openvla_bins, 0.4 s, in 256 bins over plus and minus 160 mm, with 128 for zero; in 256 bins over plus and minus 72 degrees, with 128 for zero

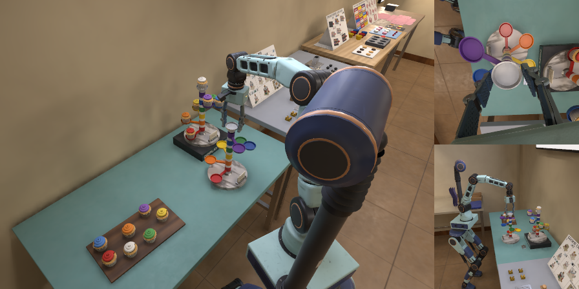R 64 -85 1163, -4 77 64, -88 -33 34, 61. Base. Camera 996, 4 -76 -64

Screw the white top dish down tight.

128 128 128 124 193 183 92 128 128 128
